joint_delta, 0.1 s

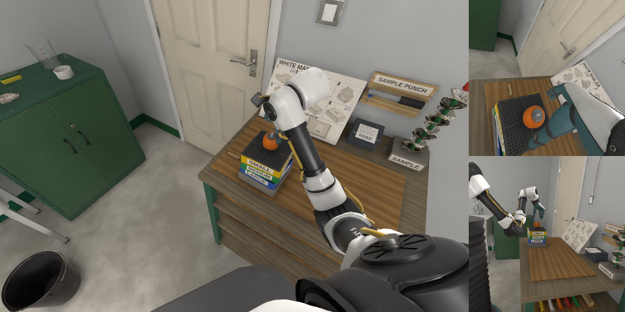R joints 22 28 121 19 -106 24, 466 -350 254, -1 0 -100, 97 -25 -1, 96, tips 17 -11 124, 23 103 125, 6 98 126, -10 40 66, -21 39 60. Torso joints 445. Base. Head -24 49. Camera 63 -36 694, 60 -26 -76, -41 -91 0

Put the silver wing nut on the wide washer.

Rt499498500i500502499m500508499r500500499l500500500 B500500500
